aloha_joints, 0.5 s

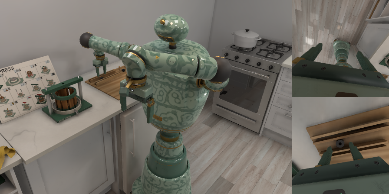R joints 121 66 95 91 58 72 -79, -72 -679 64, 0 0 -100, -100 7 0, 54. L joints 130 23 -107 73 163 -121 89, 505 144 379, 0 0 -100, 0 -100 0, 110. Torso joints 396. Base. Camera 1067 614 894, -68 -52 -52, -61 79 2
[2.270, 0.402, -1.861, 1.282, 2.847, -2.114, 1.561, 1.00, 2.107, 1.150, 1.665, 1.581, 1.020, 1.254, -1.374, 0.49, 0.396, 0.000, 0.000, 0.000]

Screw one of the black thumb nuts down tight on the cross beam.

[2.270, 0.402, -1.862, 1.283, 2.846, -2.114, 1.561, 1.00, 2.096, 1.190, 1.754, 1.558, 1.052, 1.154, -1.338, 0.49, 0.396, 0.000, 0.000, 0.000]
